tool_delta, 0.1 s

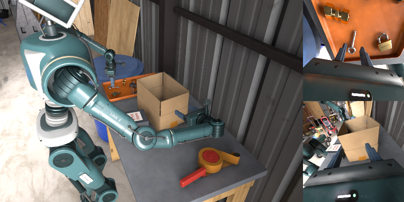R 149 638 858, -50 20 84, 86 1 51, 70. L -275 784 1379, -1 100 0, 4 0 -100, 40. Base. Camera 1609, 0 56 83, 100 1 0

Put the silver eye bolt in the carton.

R500500500500500500500 L503500524501501500500 B500500500
